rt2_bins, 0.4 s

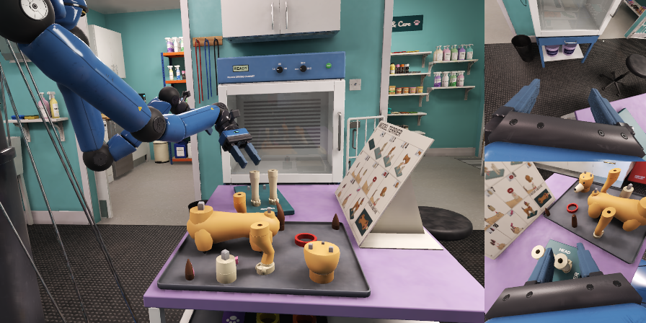R 587 19 164, 27 -71 -65, -93 -36 -1, 44. L 491 405 227, 53 55 -65, 72 -69 0, 94. Base. Camera 286 -963 393, 26 94 -22, 96 -28 -4

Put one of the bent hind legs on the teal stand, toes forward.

0 106 69 139 127 128 147 134 128 128 128 128 128 128 0 128 128 128
